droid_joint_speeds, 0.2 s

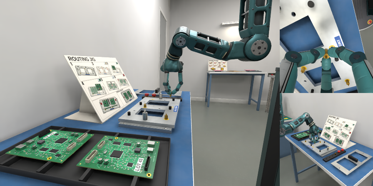R joints -18 -11 120 -36 -89 -121, 345 15 97, 1 -1 -100, -68 73 -1, 7, tips 0 -12 152, 10 6 152, -10 6 152. Torso joints 833. Base. Camera 188 687 232, 42 -88 -21, -90 -43 -2

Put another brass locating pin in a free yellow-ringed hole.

[-0.34, -0.08, -0.31, -0.05, 0.25, 0.33, 1.00, 0.000, 0.000, 0.000, 0.000, 0.000, 0.000, 0.000, 0.000, 0.000, 0.000, 0.000, 0.000, 0.00]
